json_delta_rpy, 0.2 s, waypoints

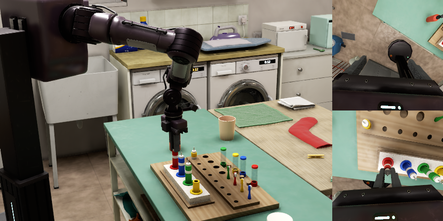R 368 -271 132, 2 0 -100, -19 -98 0, 15. L 367 302 534, 0 0 -100, 0 -100 0, 110. Base. Camera -718 -1385 809, 65 69 -32, 72 -69 -3

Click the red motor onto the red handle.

{"right": {"position": {"x": -3.5, "y": -3.4, "z": -1.7}, "rotation": {"roll": -0.1, "pitch": 0.6, "yaw": 0.0}, "grip": 0.30}, "left": {"position": {"x": 3.0, "y": -1.9, "z": 0.1}, "rotation": {"roll": 0.1, "pitch": 0.0, "yaw": 0.0}}, "base": {"forward": 0.0, "left": -0.2, "turn_left": 0.0}}
